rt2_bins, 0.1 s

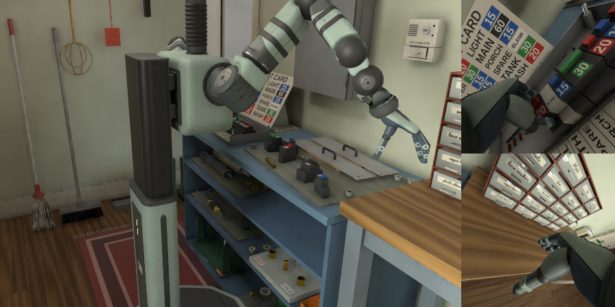R 344 -536 248, 0 0 -100, 77 -64 0, 81, tips 13 -10 103, 18 89 104, 3 90 105, -11 90 102. L 479 573 60, 0 0 -100, -100 4 0, 27, tips 10 -11 104, 12 -62 105, 5 -38 53, -9 -36 47. Base. Camera -433 -1141 566, 44 83 -33, 89 -46 1

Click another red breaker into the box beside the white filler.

0 128 128 128 128 128 128 0 128 128 128 128 128 128 128 128 128 128 128 128 128 128 130 128 128 128 169 128 128 128 128 128 128 128 128 128 128 128 128 128 128 128
